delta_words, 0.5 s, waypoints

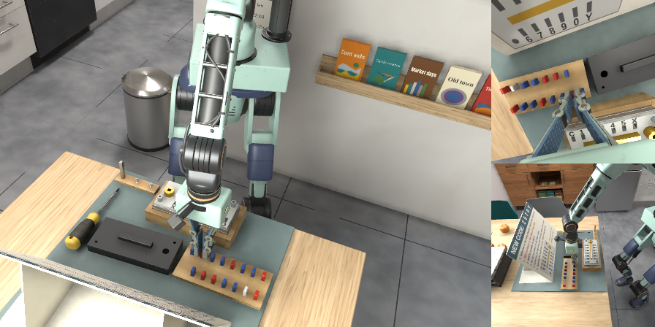R -20 817 597, 1 100 0, -94 1 34, 6. Base. Camera 864, 6 68 73, 100 -9 0

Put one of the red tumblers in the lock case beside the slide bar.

R right 3 up 58 away 33 tipaway 0 close 3
